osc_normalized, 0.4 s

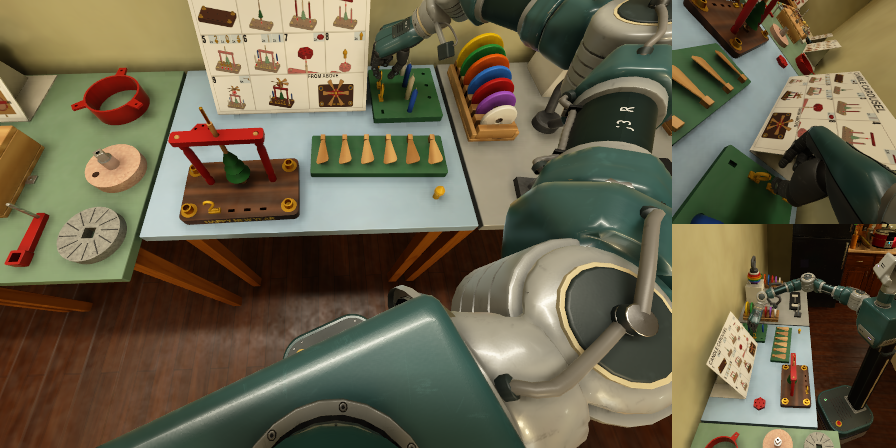R 641 -397 917, 23 -10 -97, 43 90 1, 6, tips 15 32 125, 16 62 126, 6 44 74, -10 40 66, -21 39 59. Base. Camera 110 -30 1378, 38 -16 -91, -40 -92 0

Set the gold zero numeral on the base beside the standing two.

[0.009, -0.010, -0.012, 0.003, -0.005, 0.014, 0.87, 0.000, 0.000, 0.000, 0.000, 0.000, 0.000, 0.000, 0.000, 0.000, 0.000, 0.000, 0.000, 0.000, 0.000, 0.000, 0.000, 0.000, 0.000]
